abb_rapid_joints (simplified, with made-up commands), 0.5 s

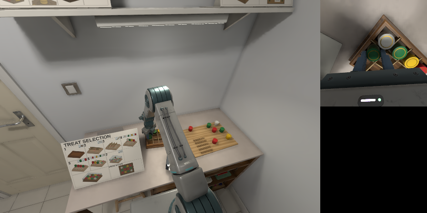R joints -6 57 0 93 0 30 -32, 605 65 52, 0 0 -100, 63 -78 0, 34. Torso joints 594. Base. Head -14 40. Camera 6 130 855, 74 -19 -64, -24 -97 0
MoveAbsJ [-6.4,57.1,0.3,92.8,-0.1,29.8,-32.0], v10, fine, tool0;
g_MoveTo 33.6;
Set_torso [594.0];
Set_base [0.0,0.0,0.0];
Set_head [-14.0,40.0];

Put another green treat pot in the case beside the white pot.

MoveAbsJ [-6.4,57.3,0.3,92.8,-0.1,29.7,-32.0], v10, fine, tool0;
g_MoveTo 50.3;
